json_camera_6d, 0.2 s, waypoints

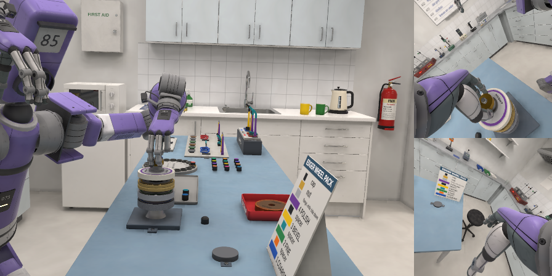R -336 -76 777, -3 99 17, 88 11 -47, 96, tips 15 -12 123, 21 106 124, 4 106 125, -13 107 122. L -132 59 1169, -3 99 16, 11 -15 98, 34, tips 18 -21 125, 26 -72 126, 5 -68 125, -11 -43 55. Base. Camera 427, 3 -99 -17
{"right": {"position": [-0.336, -0.076, 0.777], "rotation": [0.480, -0.131, 0.868, 0.877, 0.106, -0.469], "gripper": 0.096, "thumb": [0.015, -0.012, 0.123], "index": [0.021, 0.106, 0.124], "middle": [0.004, 0.106, 0.125], "ring": [-0.013, 0.107, 0.122]}, "left": {"position": [-0.132, 0.059, 1.169], "rotation": [-0.993, -0.048, 0.105, 0.111, -0.154, 0.982], "gripper": 0.034, "thumb": [0.018, -0.021, 0.125], "index": [0.026, -0.072, 0.126], "middle": [0.005, -0.068, 0.125], "ring": [-0.011, -0.043, 0.055]}, "base": [0.000, 0.000, 0.000]}

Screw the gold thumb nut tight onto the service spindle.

{"right": {"position": [-0.336, -0.077, 0.777], "rotation": [0.479, -0.131, 0.868, 0.877, 0.106, -0.469], "gripper": 0.096, "thumb": [0.015, -0.012, 0.123], "index": [0.021, 0.106, 0.124], "middle": [0.004, 0.106, 0.125], "ring": [-0.013, 0.107, 0.122]}, "left": {"position": [-0.130, 0.044, 1.166], "rotation": [-0.993, -0.049, 0.109, 0.115, -0.154, 0.981], "gripper": 0.037, "thumb": [0.017, -0.019, 0.125], "index": [0.026, -0.074, 0.126], "middle": [0.005, -0.070, 0.125], "ring": [-0.011, -0.043, 0.055]}, "base": [0.000, 0.000, 0.000]}
